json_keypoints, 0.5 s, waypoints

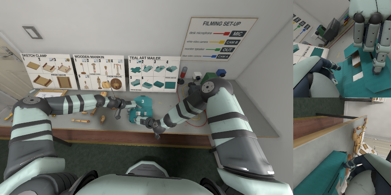R 439 57 49, 70 5 -71, -7 100 0, 59, tips 12 -9 102, 12 89 103, 5 36 63, -8 34 56. L 498 111 50, 8 -17 -98, -44 88 -19, 60, tips 12 10 103, 12 -89 104, 5 -37 62, -8 -34 56. Base. Camera 129 6 665, 63 3 -78, 5 -100 0
{"right": {"points": [354.3, 51.2, 133.9, 441.2, 17.3, 48.6, 435.9, 96.3, 48.6], "thumb": [12.1, -9.4, 102.4], "index": [12.4, 88.6, 103.4], "middle": [5.3, 36.3, 62.6], "ring": [-8.4, 34.0, 55.6]}, "left": {"points": [488.6, 131.6, 168.3, 480.6, 146.2, 42.8, 515.5, 75.5, 58.1], "thumb": [12.3, 10.1, 103.0], "index": [12.4, -88.8, 103.8], "middle": [5.4, -36.8, 62.1], "ring": [-8.1, -33.7, 55.8]}, "base": [0.0, 0.0, 0.000]}

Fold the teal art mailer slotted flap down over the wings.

{"right": {"points": [355.1, 50.3, 131.5, 441.6, 19.6, 45.6, 436.4, 94.3, 46.3], "thumb": [18.4, -6.9, 102.5], "index": [13.6, 84.4, 104.2], "ring": [-8.1, 34.0, 56.0]}, "left": {"points": [488.8, 113.9, 163.5, 481.8, 127.2, 37.8, 517.8, 56.9, 54.2], "thumb": [12.3, 10.2, 102.9], "index": [12.3, -88.8, 104.1], "middle": [5.4, -36.8, 62.0]}, "base": [0.1, 0.0, 0.000]}
